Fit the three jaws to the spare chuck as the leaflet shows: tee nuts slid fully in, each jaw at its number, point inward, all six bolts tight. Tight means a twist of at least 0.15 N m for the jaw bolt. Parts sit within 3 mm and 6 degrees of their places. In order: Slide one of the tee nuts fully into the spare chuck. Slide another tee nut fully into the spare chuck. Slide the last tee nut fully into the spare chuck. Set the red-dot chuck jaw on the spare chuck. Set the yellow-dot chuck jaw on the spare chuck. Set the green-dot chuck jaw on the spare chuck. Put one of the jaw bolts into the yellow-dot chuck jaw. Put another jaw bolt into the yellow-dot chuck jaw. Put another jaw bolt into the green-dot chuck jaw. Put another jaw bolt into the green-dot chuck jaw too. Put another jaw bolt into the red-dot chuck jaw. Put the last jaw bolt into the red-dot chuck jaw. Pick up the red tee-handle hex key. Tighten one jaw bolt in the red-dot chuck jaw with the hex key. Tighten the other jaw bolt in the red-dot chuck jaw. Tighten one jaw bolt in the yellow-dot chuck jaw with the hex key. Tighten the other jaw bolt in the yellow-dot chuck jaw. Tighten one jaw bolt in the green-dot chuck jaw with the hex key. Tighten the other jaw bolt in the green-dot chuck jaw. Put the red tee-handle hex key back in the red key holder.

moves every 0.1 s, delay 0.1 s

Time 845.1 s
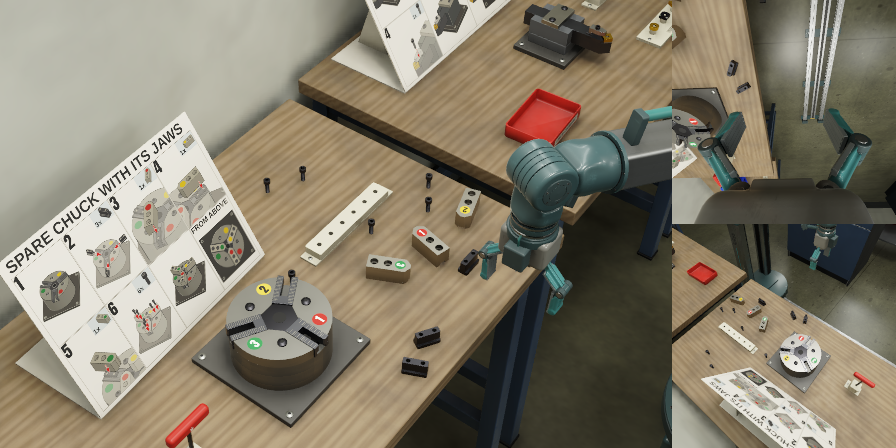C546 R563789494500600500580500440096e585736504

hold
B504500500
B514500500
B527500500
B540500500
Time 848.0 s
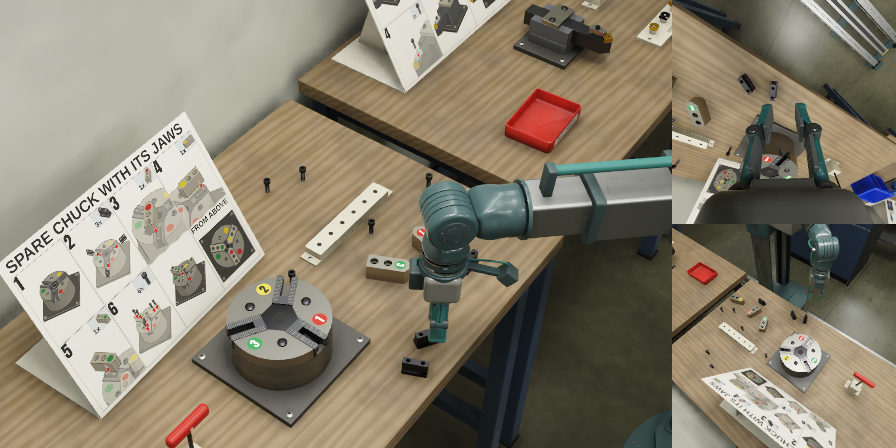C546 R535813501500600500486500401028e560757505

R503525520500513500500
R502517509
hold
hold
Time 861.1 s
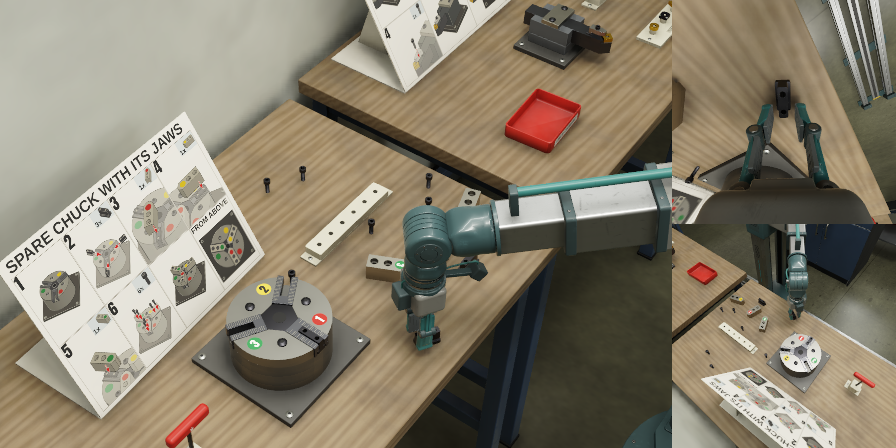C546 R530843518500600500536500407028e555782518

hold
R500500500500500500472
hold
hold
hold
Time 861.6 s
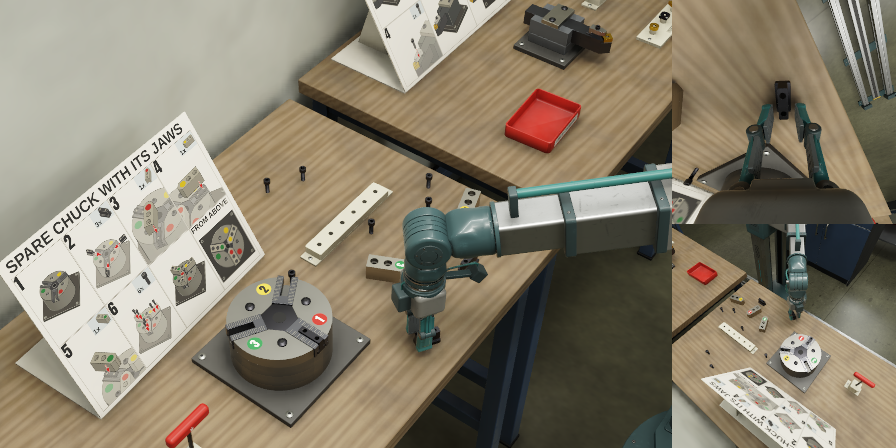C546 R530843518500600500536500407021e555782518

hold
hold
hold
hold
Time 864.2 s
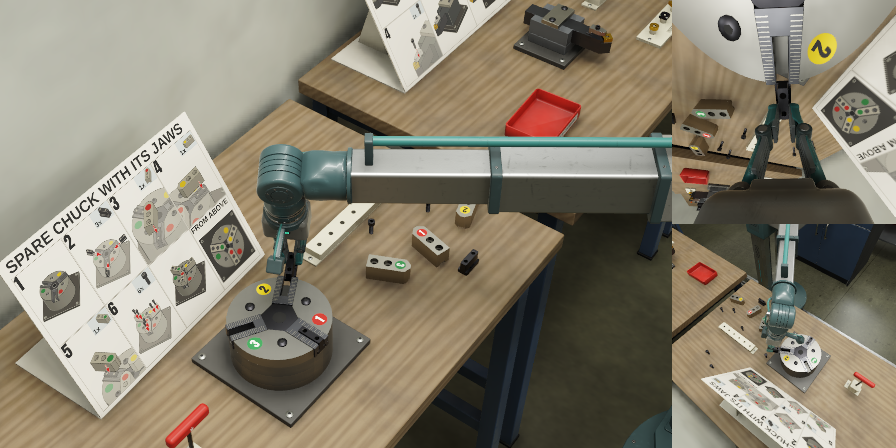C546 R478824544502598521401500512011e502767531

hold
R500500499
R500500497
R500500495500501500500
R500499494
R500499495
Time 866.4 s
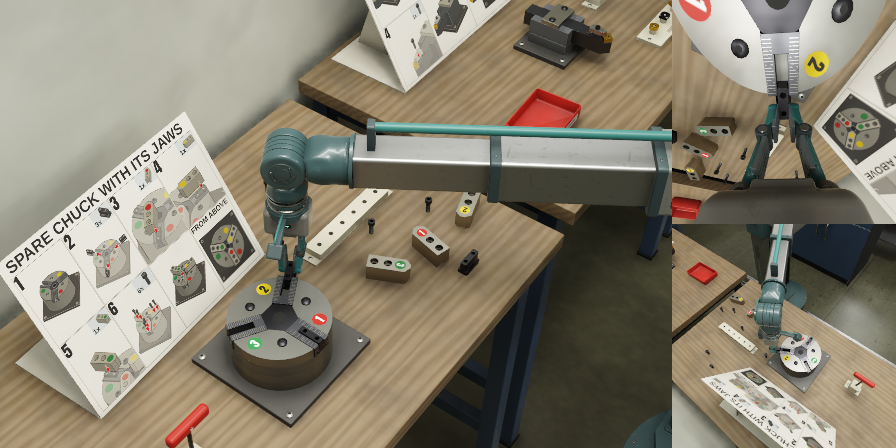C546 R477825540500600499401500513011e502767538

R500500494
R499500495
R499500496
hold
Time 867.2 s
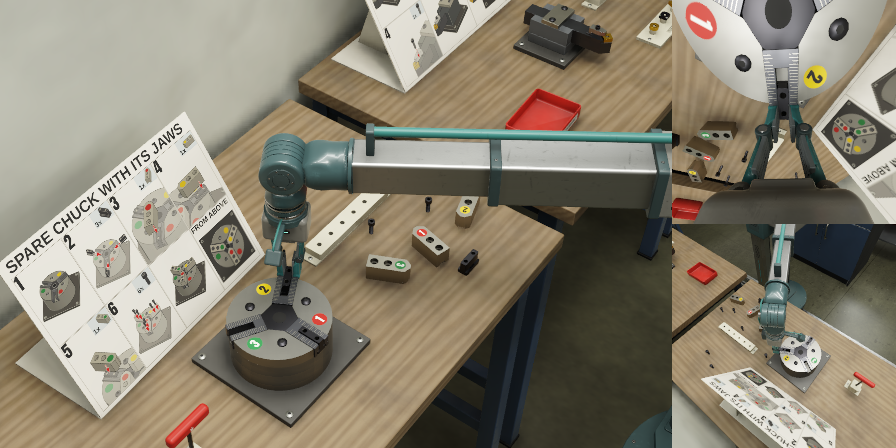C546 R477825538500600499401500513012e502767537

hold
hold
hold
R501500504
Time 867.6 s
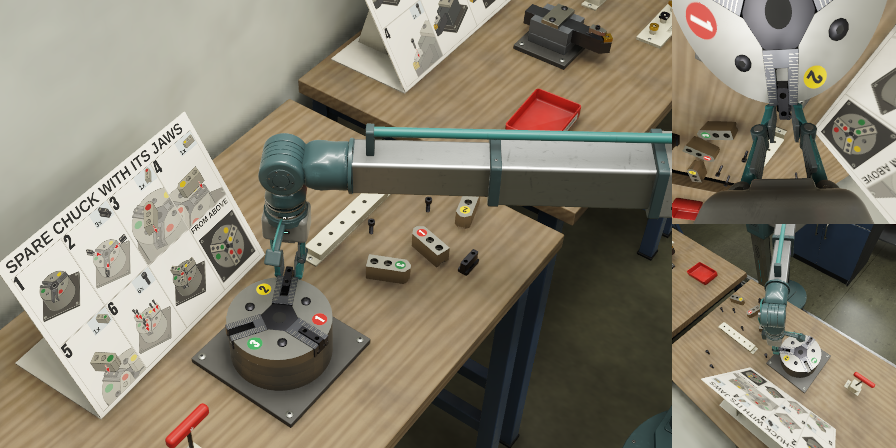C546 R477825538500600499401500513019e502767537

R501500508
R502500512
R502500513
R502500510
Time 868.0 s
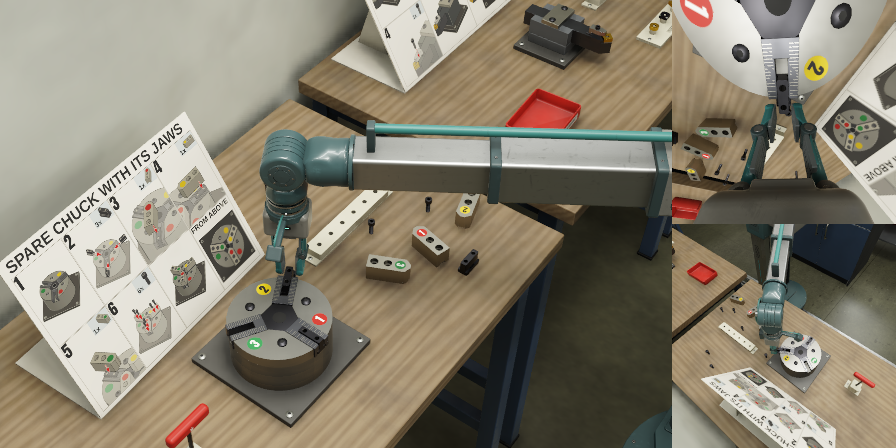C546 R478825541500600499401500513019e503767539

hold
hold
R500500500500500500480
hold
hold
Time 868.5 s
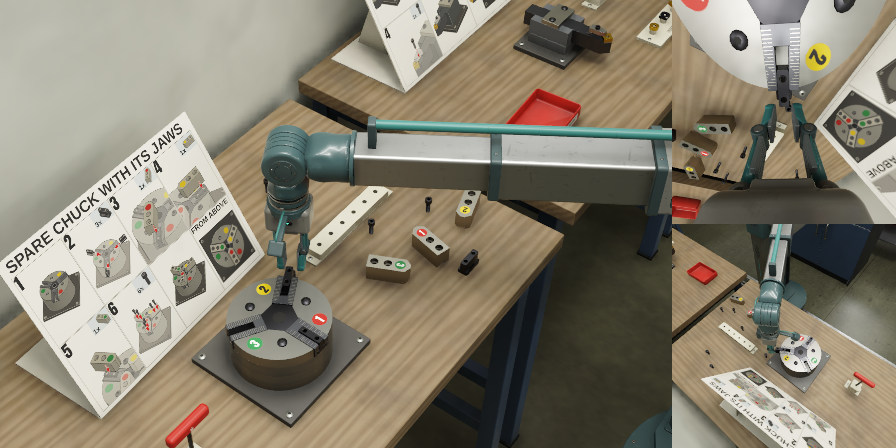C546 R478825543500600499401500513019e503767541

hold
hold
hold
hold
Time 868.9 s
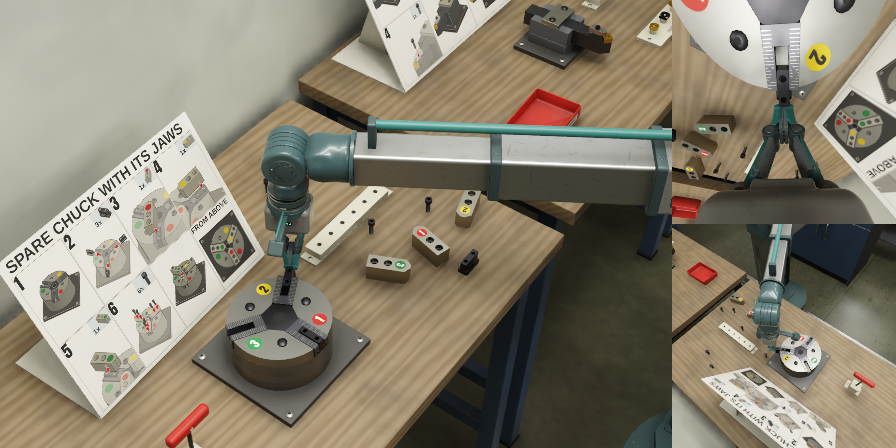C546 R478825542500600499401500513000e503767541

R499500496
R499500493
R498500490
R498500489
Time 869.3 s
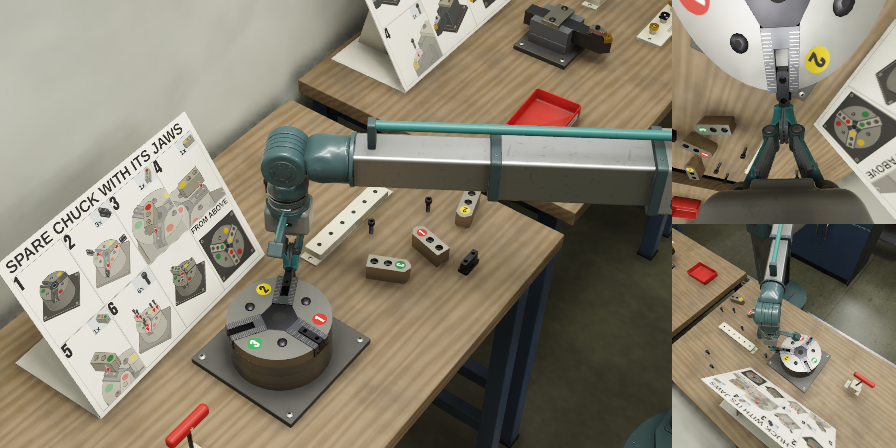C546 R478825542500600499401500513000e503767540

R499500490
R499500491
R499500493
R499500495
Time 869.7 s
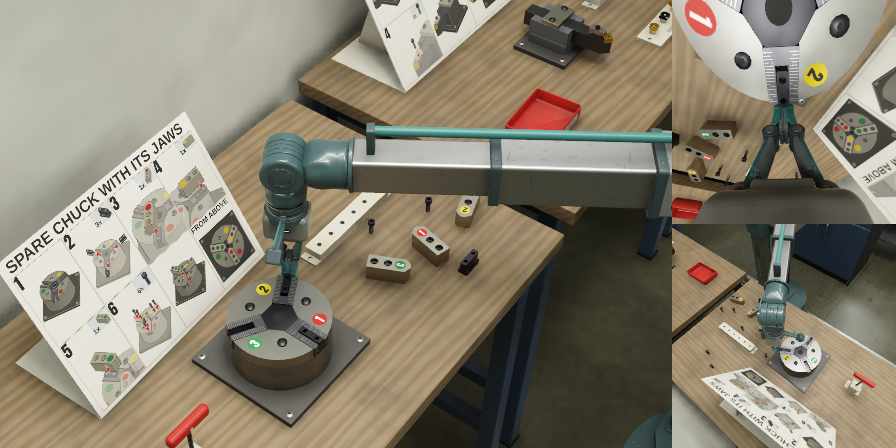C546 R477825538500600499401500513000e502767536

hold
hold
R508492505500501500528
R520485512500503500500
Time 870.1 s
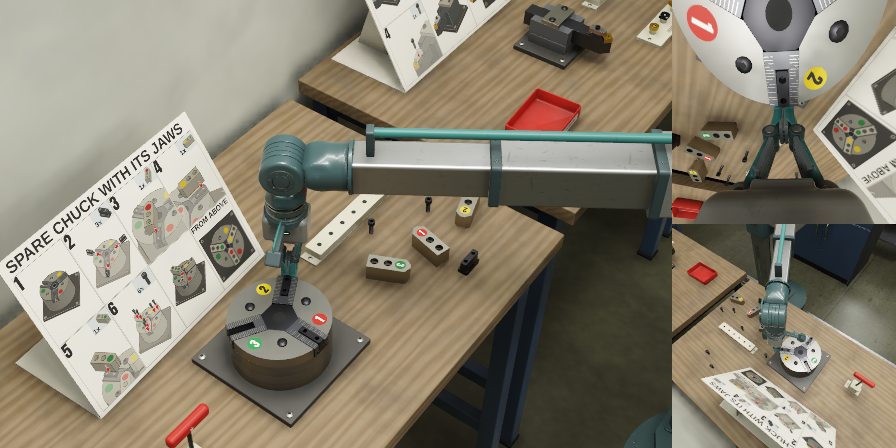C546 R477825538500600499401500513000e503767536

R541486520500507500500
R558494523500510500500
R569502523500512500500
R573506523500513500500
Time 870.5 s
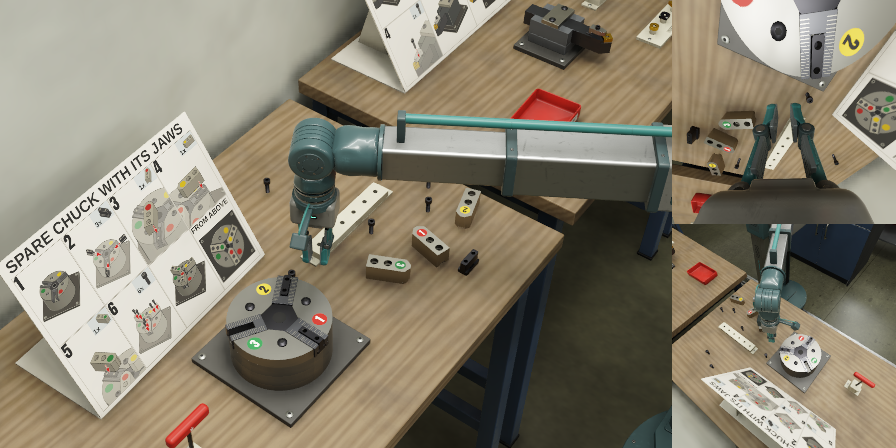C546 R494822544500600499403500523028e519764542

R574507524500514500500
R574508523500514500500
R574508523500514499500
R575508523500514499500
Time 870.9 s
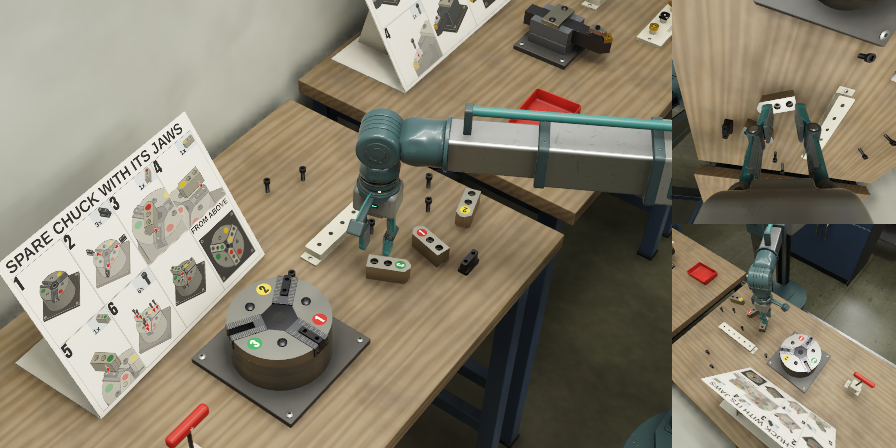C546 R519824552499600499408500539028e544766548

R575508524501514499500
R574508523501514499500
R568511521501513500500
R560514518500511500500
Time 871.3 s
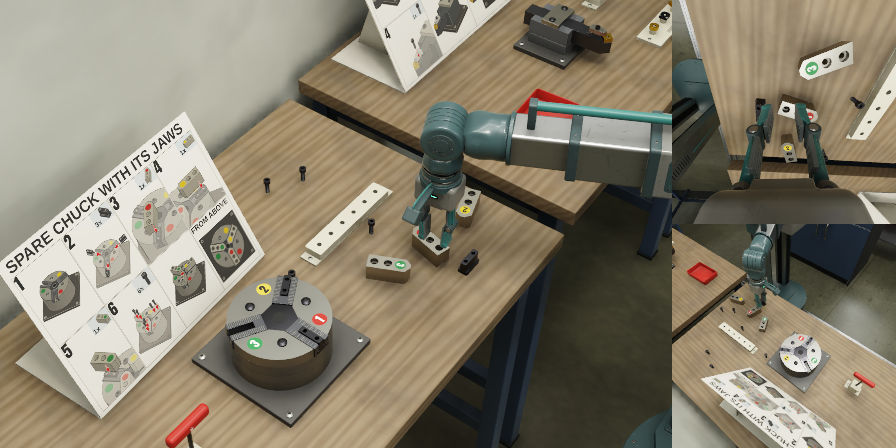C546 R544827560500600500415500553028e569769554

R544519513500508500500
R528521509500505499500
R513516504
R505509502
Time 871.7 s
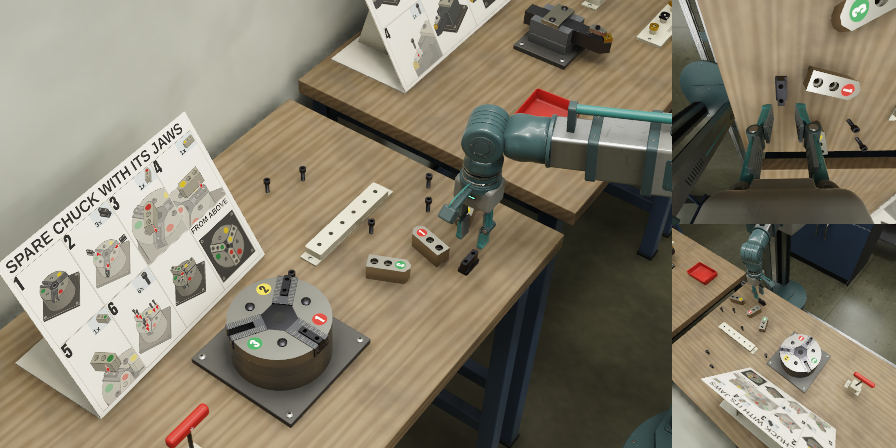C546 R556834564500600500419500559028e580774557

hold
hold
hold
R501510500500501500500
R501520500500502500500
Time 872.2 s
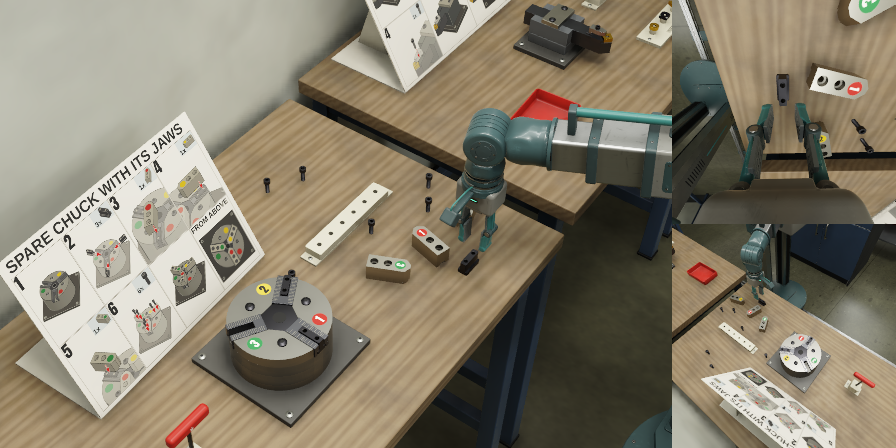C546 R557834564500600500420500559028e580774557

R501526500
R501524500
R501516500
hold
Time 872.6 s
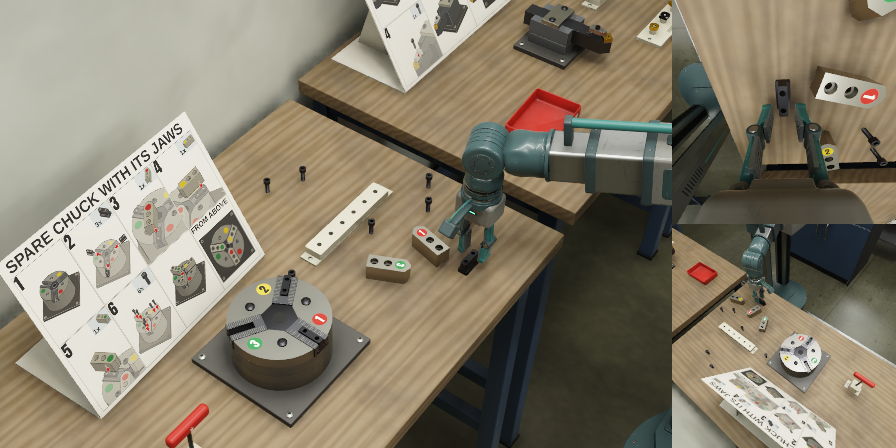C546 R557842564500600500421500561028e580780557

hold
hold
R500500500500500500472
hold
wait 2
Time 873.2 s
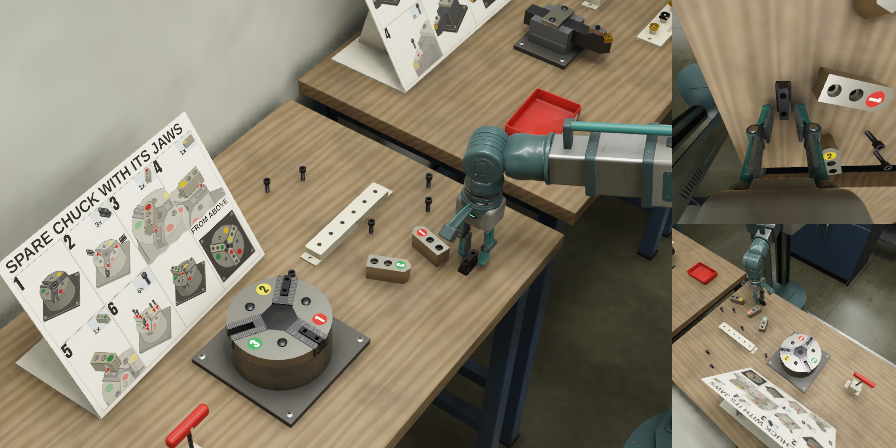C546 R557843564500600500421500561025e581782557

hold
hold
hold
hold
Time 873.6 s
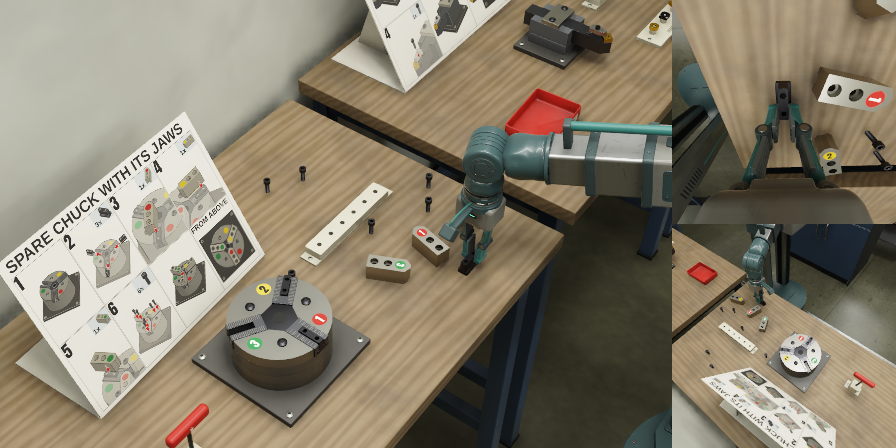C546 R557843564500600500421500561011e581782557

hold
hold
R499484500500499500500
R497468498500497500500
R488451493501486500500
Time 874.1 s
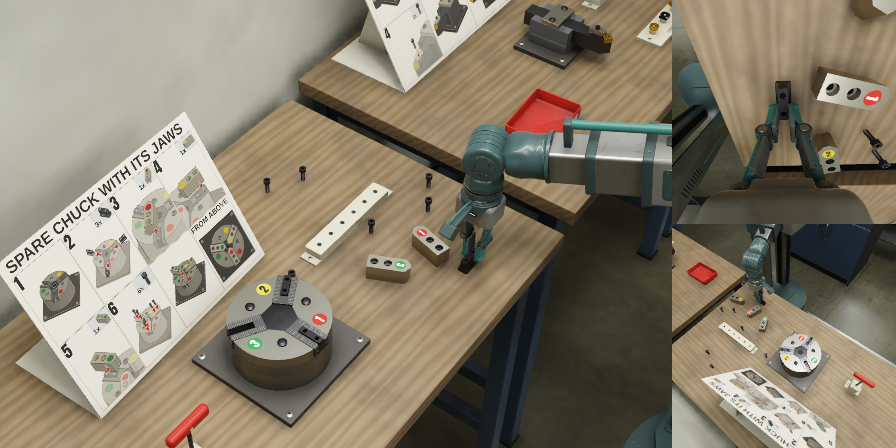C546 R557839564500600500420500560011e580778557

R477445487502475499500
R461452479503467499500
R449465472503464499500
R440478467503462499500
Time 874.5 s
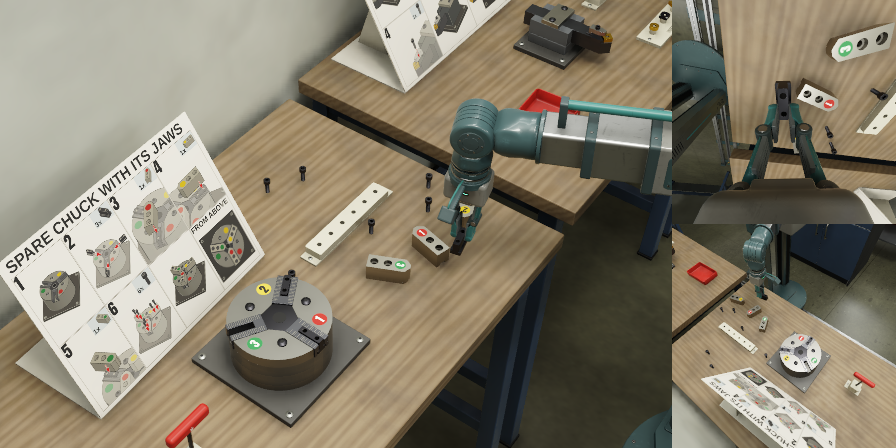C546 R546823558500600503405500531011e570765551

R435486464503462499500
R434489463503462500500
R434490463502462500500
R434491463502462501500
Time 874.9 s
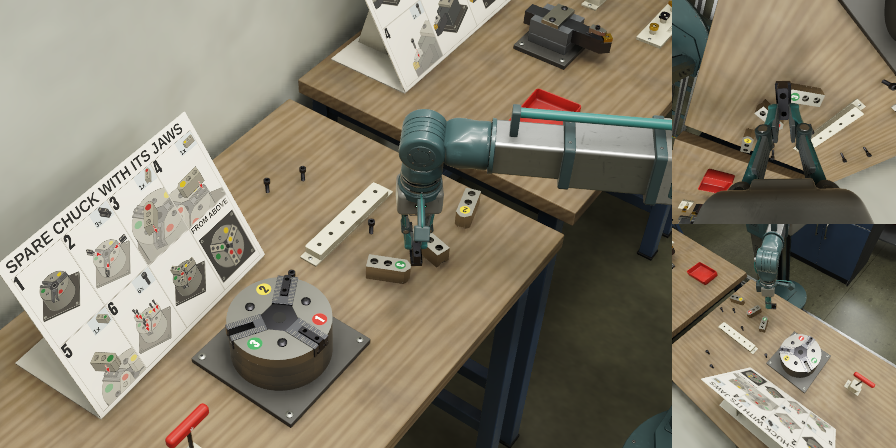C546 R527819547500600506400500492011e554762542

R434492463502463501500
R434492463503463502500
R434491463503463502500
R434491463502462502500
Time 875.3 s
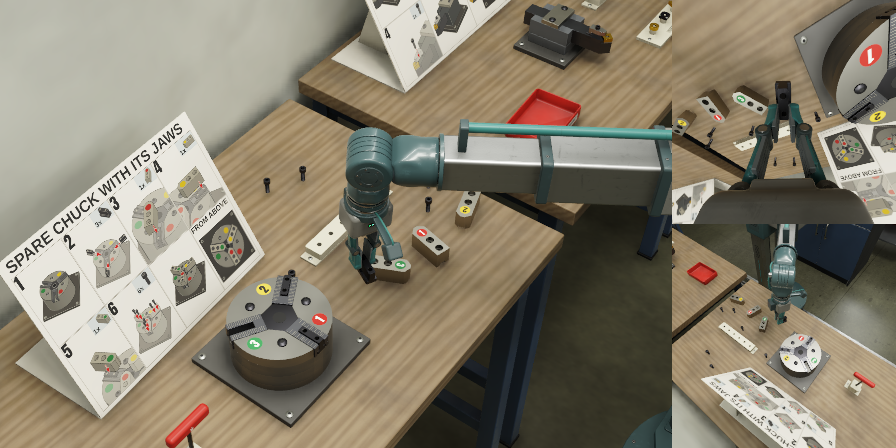C546 R501816533495599509416500445011e529759527

R434491463502462502500
R434491463501462503500
R434491463501462503500
R434491463501462503500
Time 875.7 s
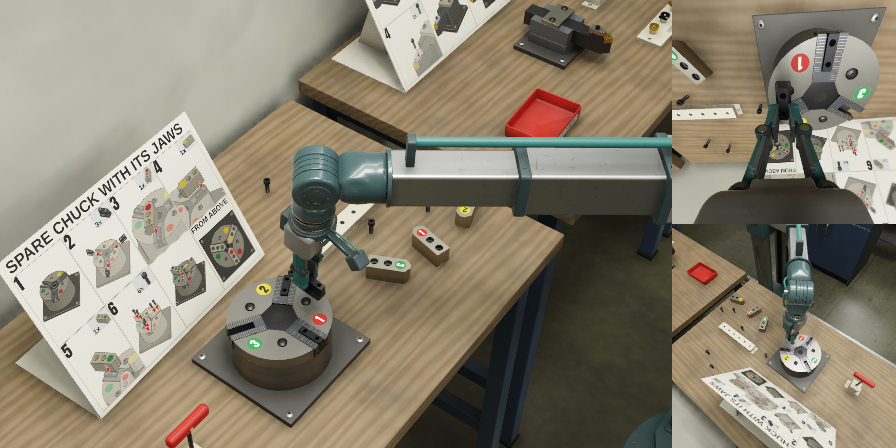C546 R479813521489599507448500414011e510757517

R434491463501462503500
R434491462501463503500
R435494463500463504500
R437503465500463504500
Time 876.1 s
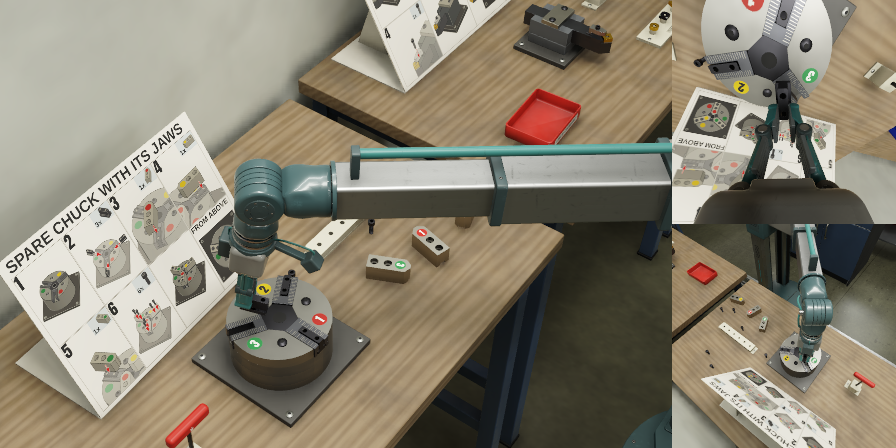C546 R459810510484599503484500401011e496755511

R444515468499463503500
R464529479499466503500
R486538491499471503500
R505533501499481502500
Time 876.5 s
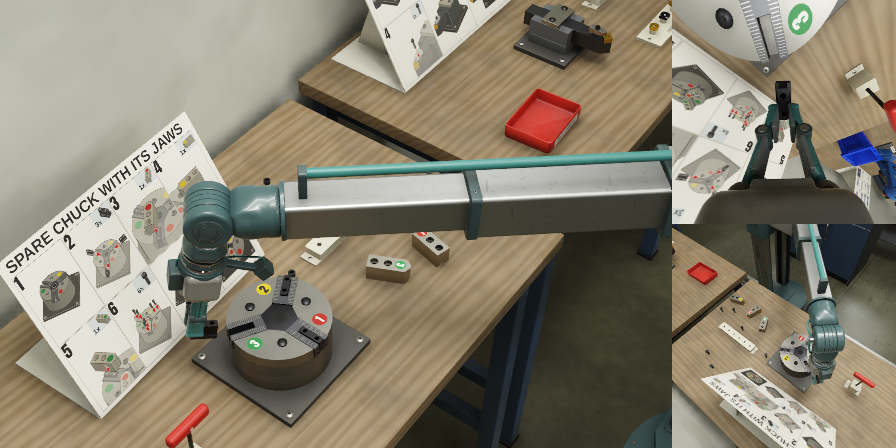C546 R442818500481598494530500405011e478762505

R514522505500489501500
R512510505
hold
R502502501500500500500
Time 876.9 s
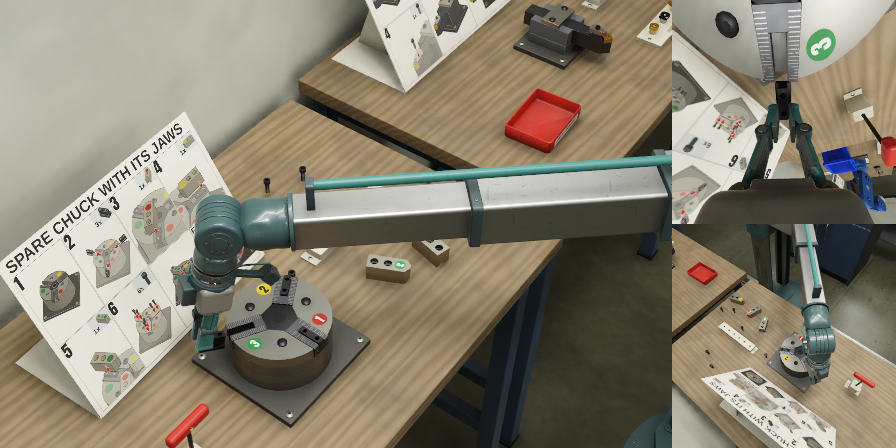C546 R446824501481598492539500408011e481767508

hold
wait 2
R501499501
R503499502
R505499503
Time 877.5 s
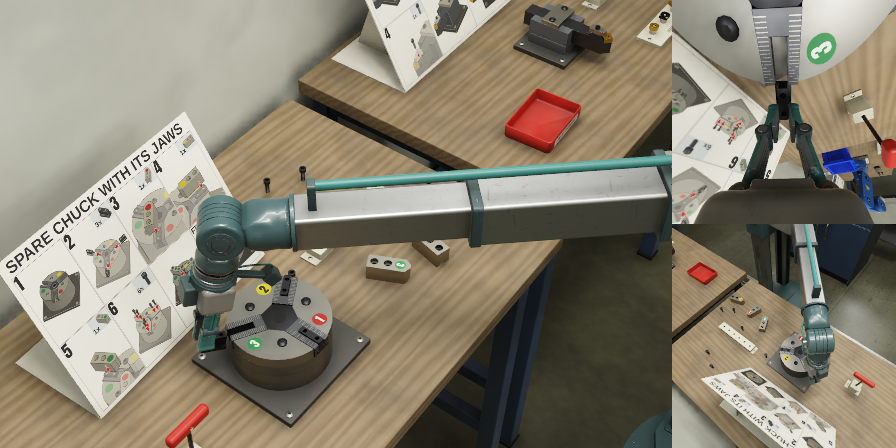C546 R446824501481598492539500408011e482767508

R506500503
R505500502
hold
R502499501
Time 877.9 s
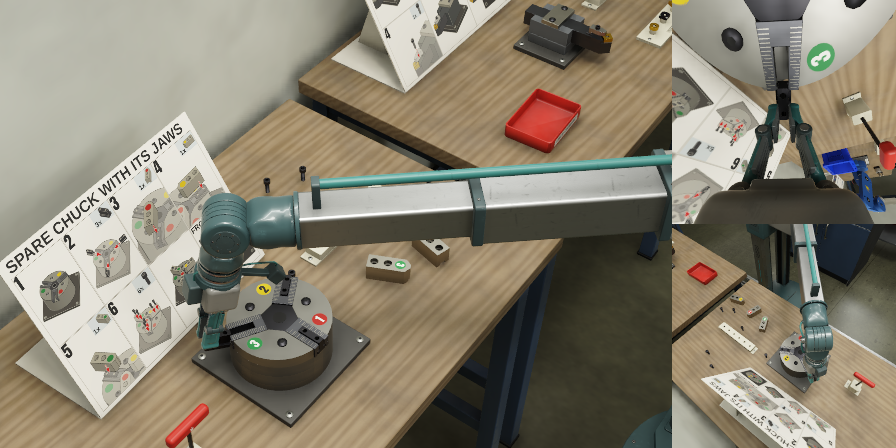C546 R447824502481598492539500408011e483767509

R501498501
R501496500
R499497500502500496500
R498500499504500490500
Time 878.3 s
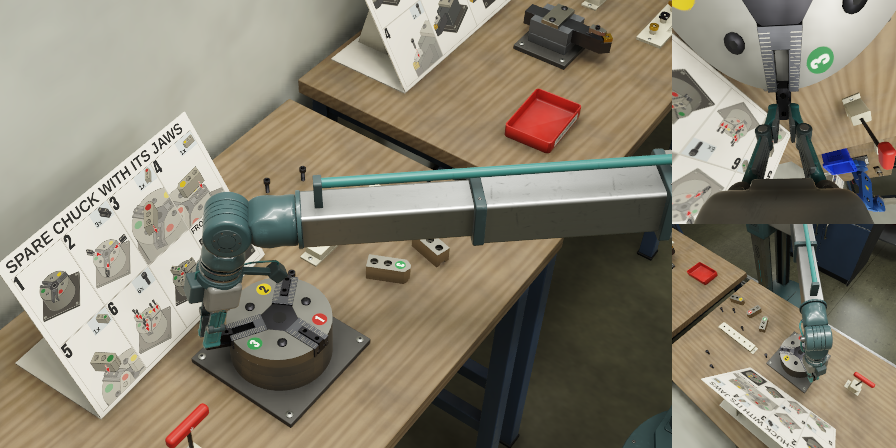C546 R448823502481598492539500408011e483767508

R497502499506500486500
R498503499506500486500
R500502500505500489500
R502502501503500492500
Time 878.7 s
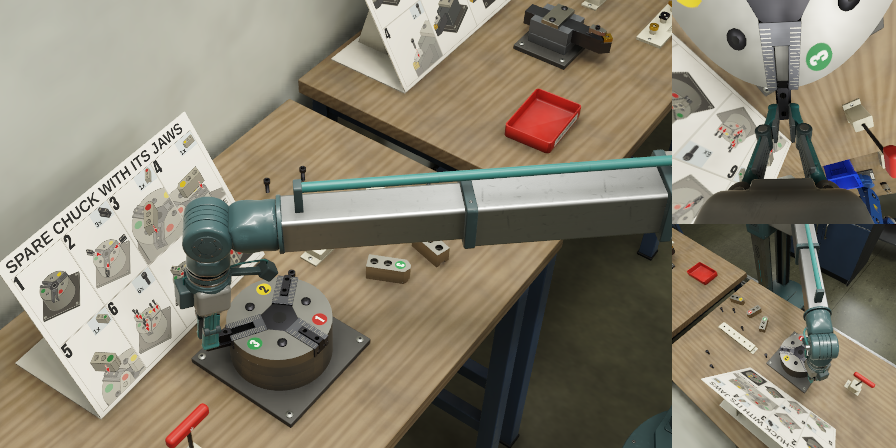C546 R447824502495600498539500408011e474767505

R504501502502500495500
R505501502
R506501502
R506500503
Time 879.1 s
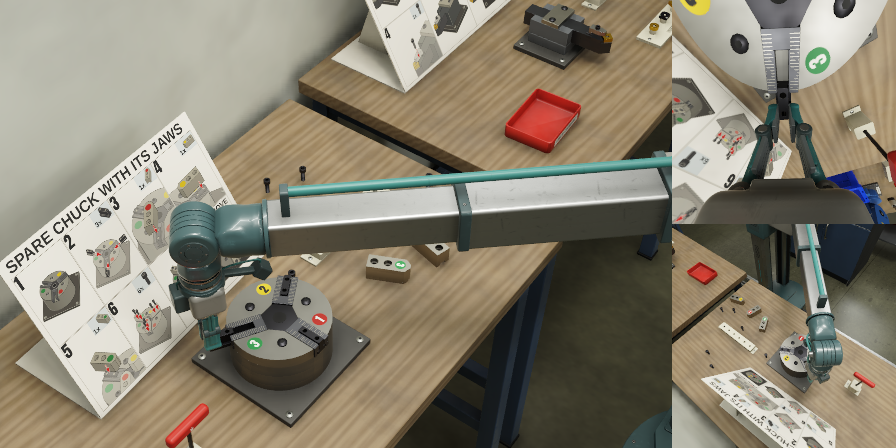C546 R448825503501600500539500408011e473767504

R506500503
R506500503
R506500502
R505500502
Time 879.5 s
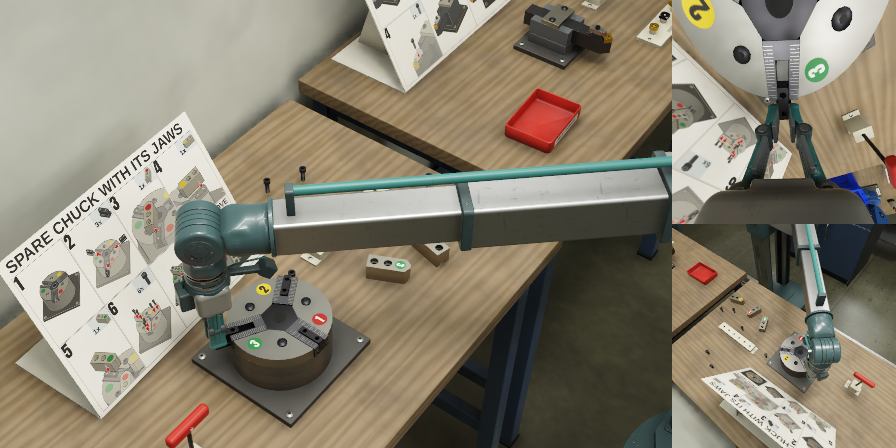C546 R450825503501600500539500408011e475767505

hold
R502500501
hold
hold
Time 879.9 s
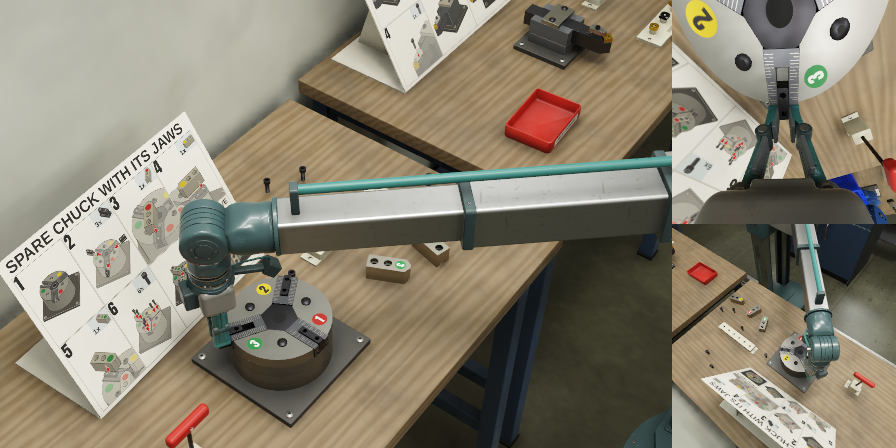C546 R451825504501600500539500408011e476767506

hold
R500500500500500500510
R500500500500500500508
hold
hold
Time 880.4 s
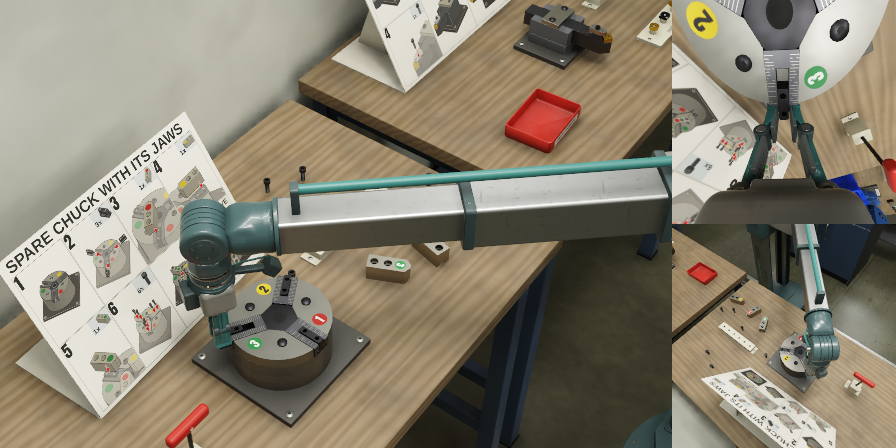C546 R451825504501600501539500408019e476767506

hold
R496500498
R492500497
R488500495
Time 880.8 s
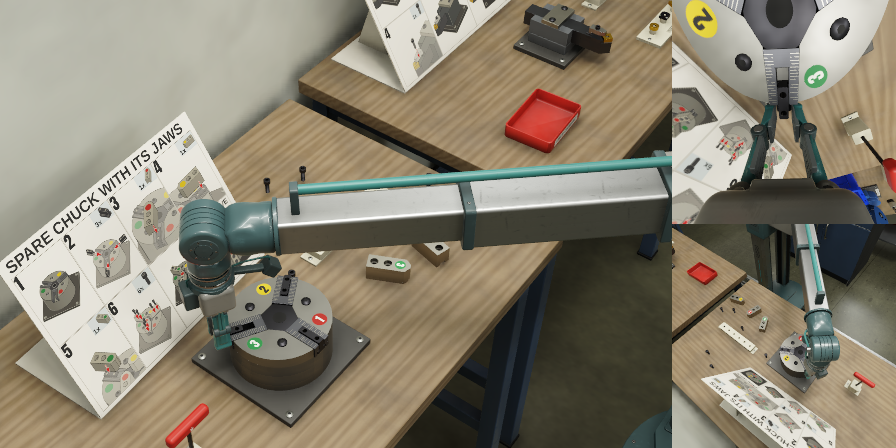C546 R450825503501600500539500408019e475767505

R488500495
R491500496
R495500498
R498500499
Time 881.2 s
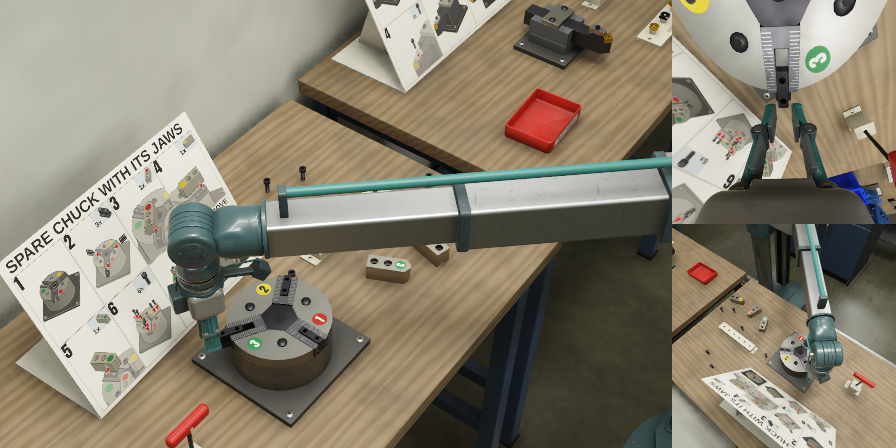C546 R447825502501600501539500408019e471767504

R499500500500500500480
hold
R500500500
hold
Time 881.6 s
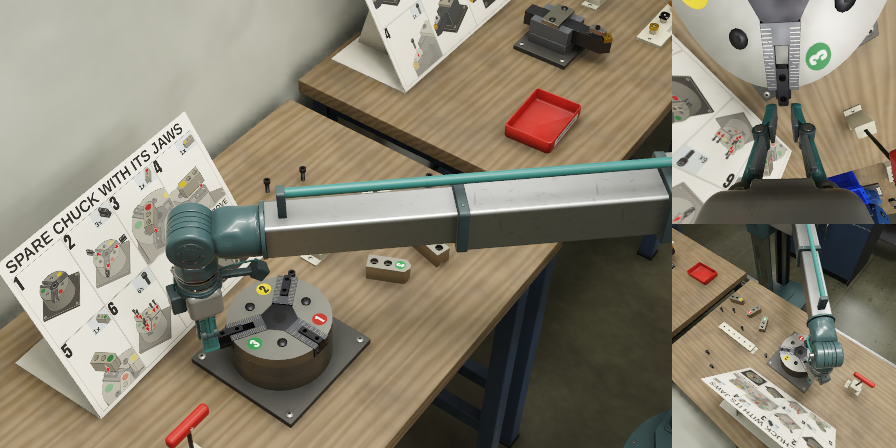C546 R447825502501600501539500408008e471767504

hold
hold
R501500500
R505500502
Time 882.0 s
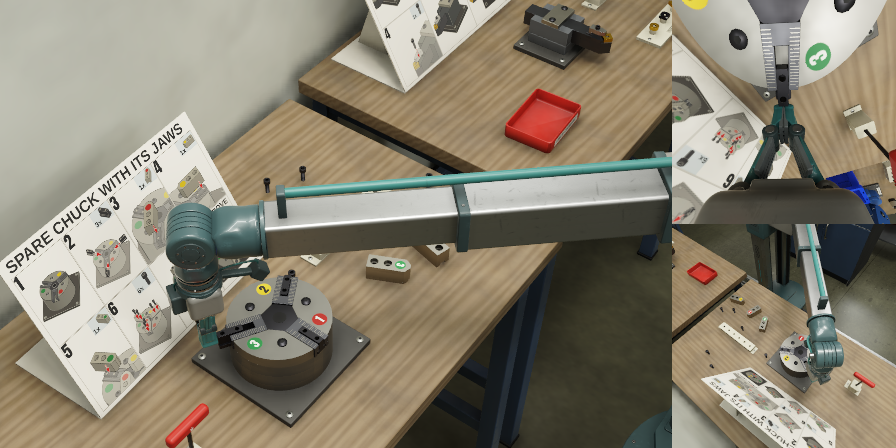C546 R447825502501600501539500408000e471767504

R508500503
R510500504
R509500504
R508500504
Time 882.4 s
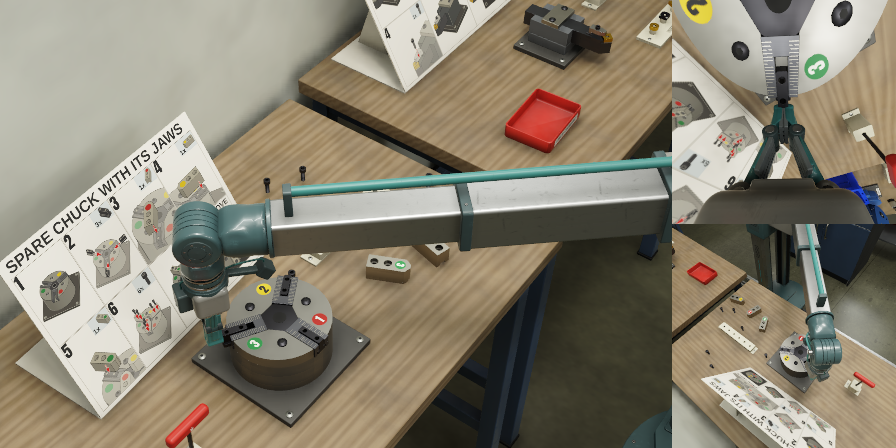C546 R449825503501600501539500408000e473767505

R507500503
R506500503
R505500502
hold
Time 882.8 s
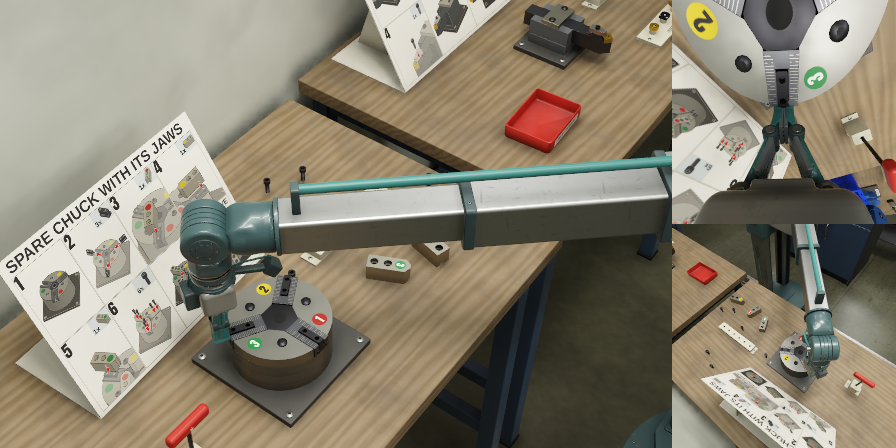C546 R452825504501600500539500408000e476767506

hold
R499485499500502500540
R498472500500505500540
R513468512500511500540
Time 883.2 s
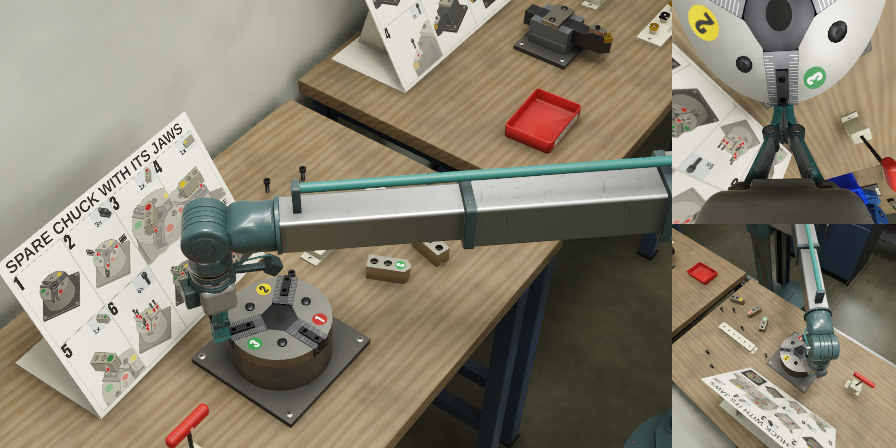C546 R451821504500600500537500407000e476764506

R532477526500517500540
R549491538500521500539
R556499542500523500500
R558505544500524500500
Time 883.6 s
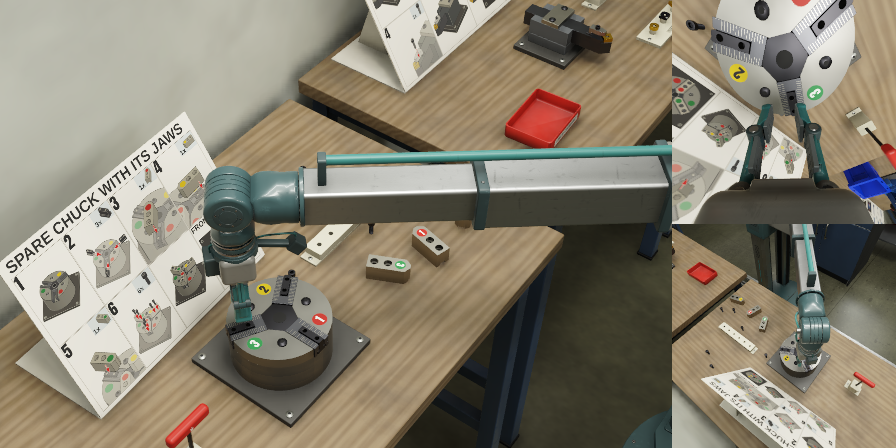C546 R465816515500600500516500401041e490759515

R558508544500524500500
R558509544500524500500
R558509544500524500500
R558509544500524500500
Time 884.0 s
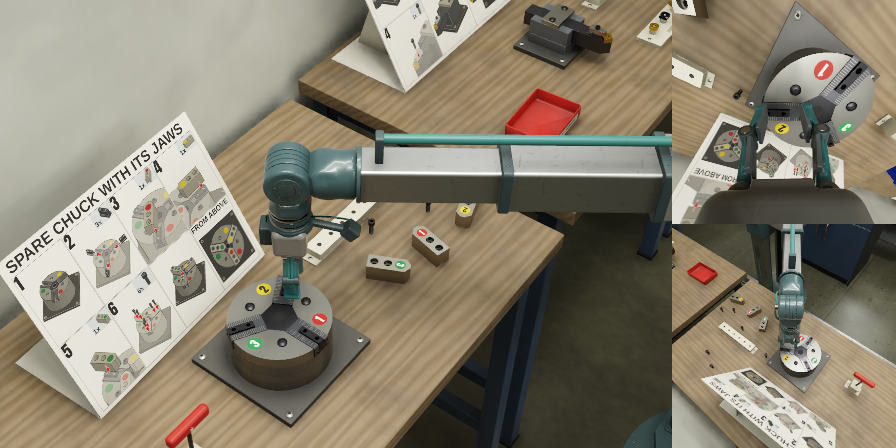C546 R484819530500600500487500401042e510762529

R558509544500524499500
R558509544500524499500
R558509544500524499500
R558509544500524500500
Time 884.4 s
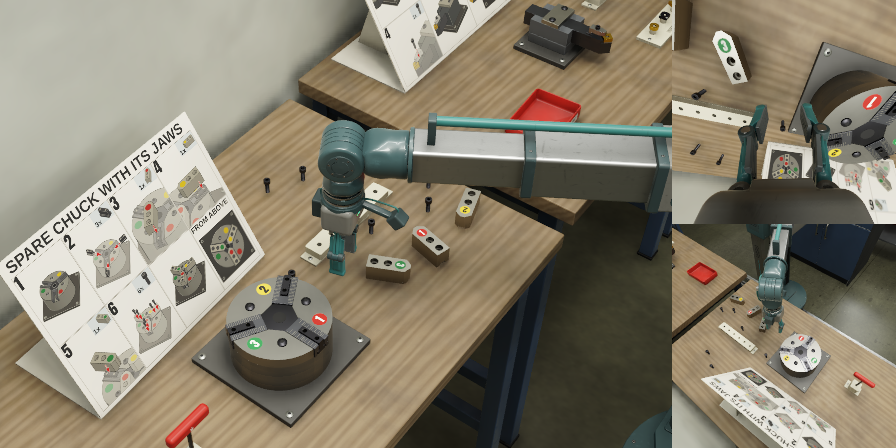C546 R504822544500600499460499408042e529764542

R559509545501524500500
R559509545501524500500
R557510543501524500500
R552513539500522500500
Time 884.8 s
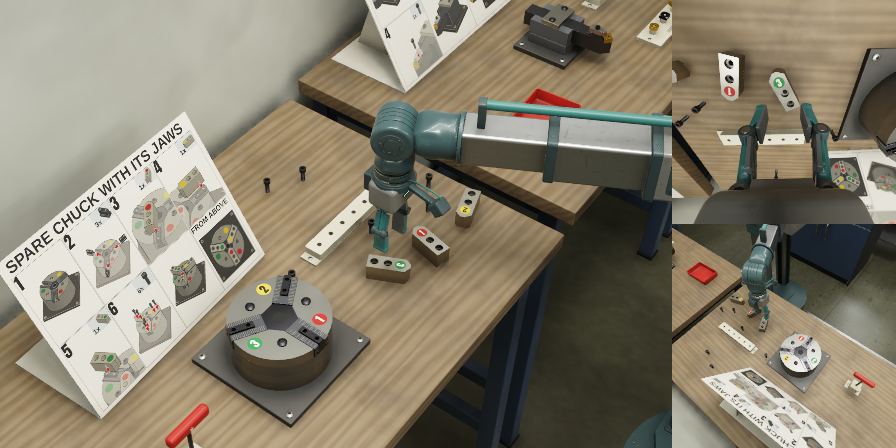C546 R524825560500600500436500423042e549767554

R545516534500519500500
R532519525500514499500
R520521515
R509516507501504499500
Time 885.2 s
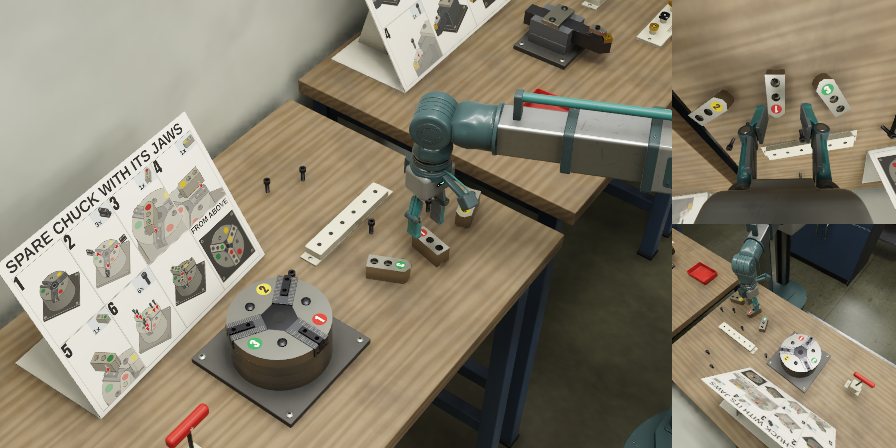C546 R537831569500600499423500436042e560772562

hold
hold
hold
hold
R501511500
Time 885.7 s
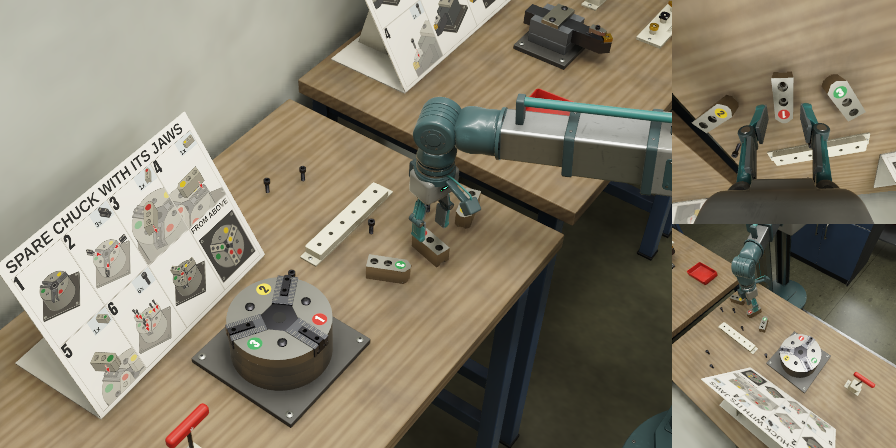C546 R537833570500600500422500438042e561774562

R501522500
R501528501
R500526501
R500517500
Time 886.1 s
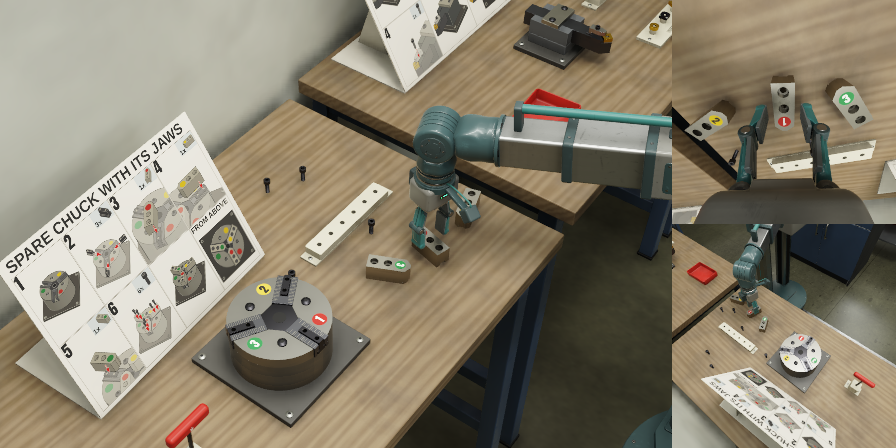C546 R538839570500600500422500438042e561779562

hold
R500503500
hold
R500500500500500500460
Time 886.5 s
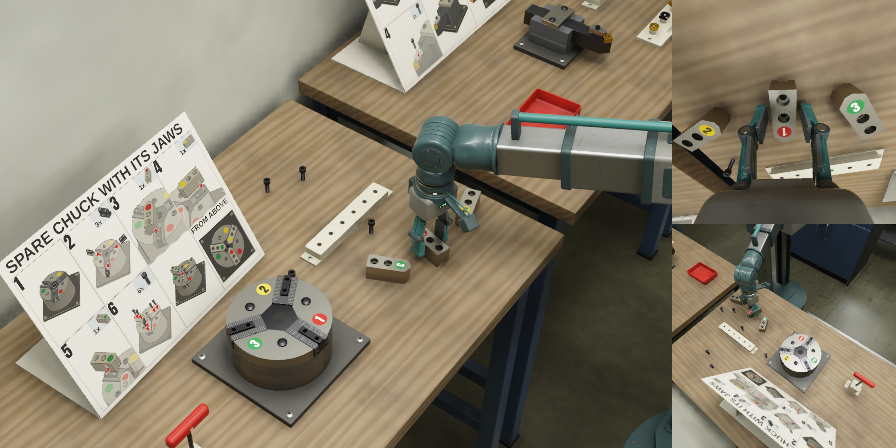C546 R538843570500600500422500438042e561782562

R500500500500500500460
R500500500500500500460
hold
R500500500500500500466
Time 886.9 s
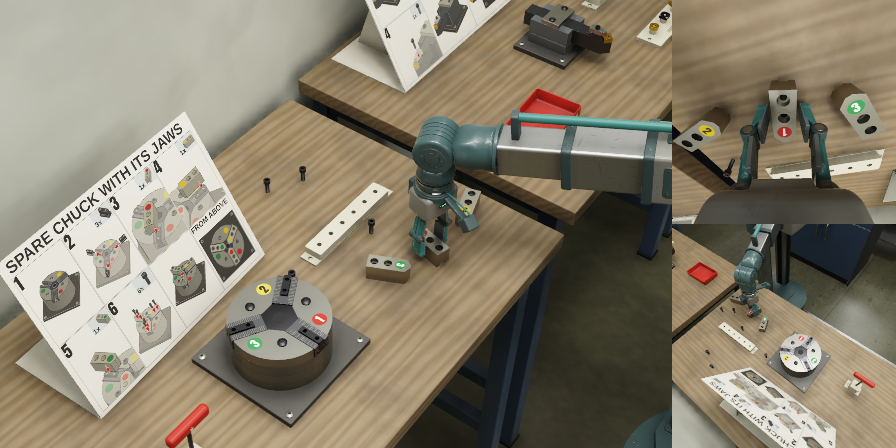C546 R538843570500600500422500438029e561782562

hold
hold
hold
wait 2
R500484499
